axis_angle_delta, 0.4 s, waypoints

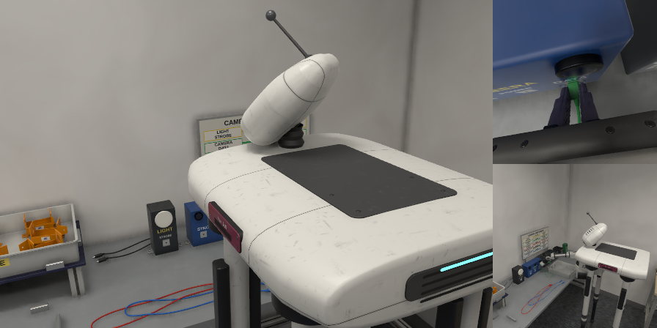R 861 -167 53, 53 0 -85, 1 -100 0, 15. Base. Camera -586 420 838, 87 -37 -32, -40 -92 -3

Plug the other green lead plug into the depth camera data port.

position: 0.3 0.0 0.0; rotation: -0.09 -0.99 0.07 1.0; gripper: 0.0
base: 0.0 0.0 0.0
